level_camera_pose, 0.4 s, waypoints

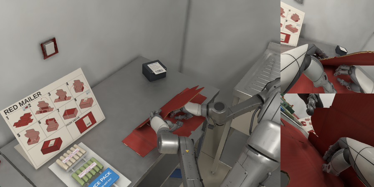R 189 975 981, -61 75 26, -76 -64 8, 13, tips 16 37 133, 25 66 136, 7 66 136, -11 67 131. L 138 888 879, 50 51 70, 77 12 -63, 103, tips 9 10 133, 24 -105 137, 7 -113 135, -11 -115 131. Base. Camera 1001, 0 64 77, 100 -1 0
R547744495439575526424436508013t500500500i500500500m500500500r500500500 L534722470550551570577512437103t500500500i500500500m500500500r500500500 B500500500

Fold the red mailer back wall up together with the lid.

R548746495440576526423436508044t495469502 L520713479550550570582500442104i501493498r500502501
